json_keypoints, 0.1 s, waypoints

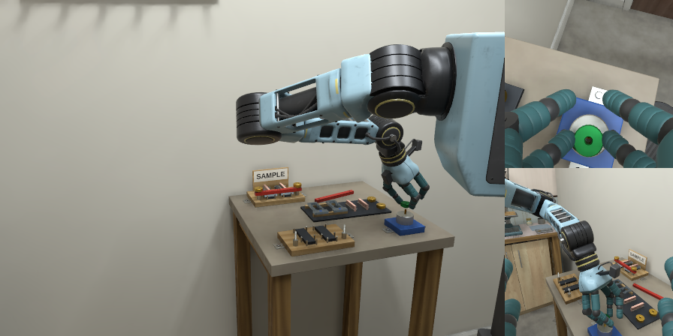R 337 -80 317, 7 100 -7, 100 -7 0, 112, tips 19 -66 131, 19 66 131, -19 66 131, -19 -66 131. L 401 114 85, 34 -41 -85, -77 -64 0, 19, tips 19 18 131, 19 -18 131, -19 -18 131, -19 18 131. Base. Camera -623 359 468, 94 15 -29, 15 -99 -2
{"right": {"points": [328.9, -199.5, 325.1, 271.5, -75.6, 316.6, 402.9, -84.7, 316.8], "thumb": [18.6, -65.8, 131.2], "index": [18.6, 65.7, 131.2], "middle": [-18.6, 65.7, 131.2], "ring": [-18.6, -65.7, 131.2]}, "left": {"points": [360.4, 162.7, 186.6, 385.6, 101.5, 84.6, 415.8, 126.4, 84.6], "thumb": [18.6, 17.9, 131.0], "index": [18.6, -17.5, 131.1], "middle": [-18.6, -18.4, 131.2], "ring": [-18.6, 18.2, 131.0]}, "base": [0.0, 0.0, 0.000]}

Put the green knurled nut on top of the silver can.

{"right": {"points": [329.1, -199.6, 325.1, 271.7, -75.7, 316.5, 403.0, -84.7, 316.8]}, "left": {"points": [361.4, 162.1, 172.4, 386.1, 100.3, 70.4, 417.5, 126.2, 70.5], "thumb": [18.6, 18.2, 131.6], "index": [18.6, -17.4, 131.2], "middle": [-18.6, -10.4, 129.2], "ring": [-18.6, 11.6, 129.5]}, "base": [0.0, -0.5, 0.000]}
